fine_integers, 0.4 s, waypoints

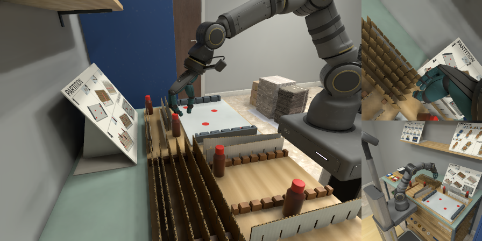R 561 -14 169, -12 0 -99, 99 5 -12, 12, tips 13 27 105, 18 52 105, 3 52 105. Base. Camera 662 514 402, -15 -89 -44, -98 19 -5
56128,-1373,16949,-21104,-22103,1284,1200,1280,2692,10470,1773,5151,10531,345,5152,10548,0,0,0

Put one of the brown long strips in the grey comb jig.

67518,8892,9667,-20806,-22016,1719,1199,1265,2696,10472,1770,5201,10480,347,5169,10555,7,7,0
